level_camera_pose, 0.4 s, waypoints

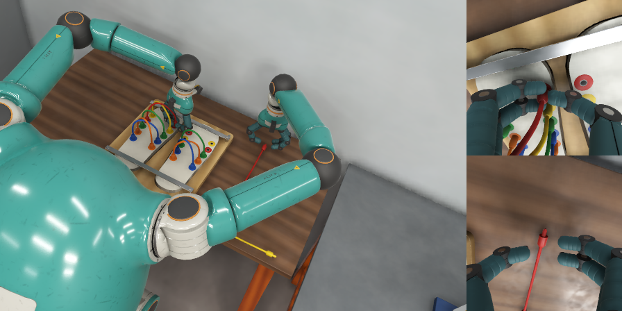R 249 947 850, 1 100 -2, 99 -1 -15, 32, tips 0 -26 129, 12 24 130, -12 24 131. L -38 939 884, -10 99 2, 71 9 -70, 0, tips 0 11 129, 12 -6 130, -12 -5 129. Base. Camera 1752, 12 76 64, 99 -15 0
R562737463501600498599499485032t500500500i500500500m500500500 L491735471490599502571509430000t500500500i500500500m500500500 B500500500

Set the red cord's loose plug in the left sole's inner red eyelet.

Ri500499500 L491736471490599502571509430013t500504501i500491501m500490502
